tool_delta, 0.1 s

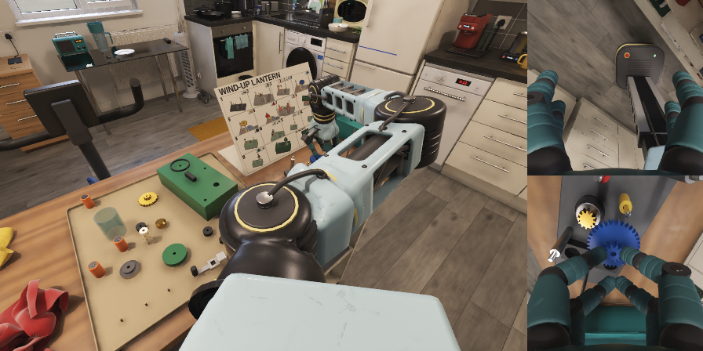R 191 470 653, 15 98 14, -68 0 73, 11, tips 18 -15 131, 19 12 130, -19 6 130, -19 -6 131. L -303 283 -277, 0 100 0, 12 0 99, 112, tips 19 66 131, 19 -66 131, -19 -66 131, -19 66 131. Base. Head -83 41. Camera 565, 0 66 75, 100 0 0

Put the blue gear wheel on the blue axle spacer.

R501500507500500500489t500504499i500494497m500495498r500506498 L500500500 B500500500
